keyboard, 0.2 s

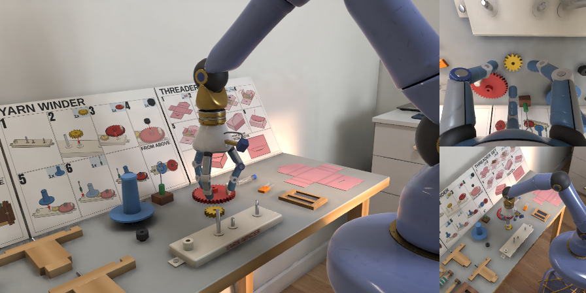R -21 311 786, 0 100 0, -97 0 -23, 58, tips 0 -37 147, 32 19 147, -32 19 147. Base. Camera 378, -1 26 96, 100 3 0

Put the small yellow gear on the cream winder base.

> f2
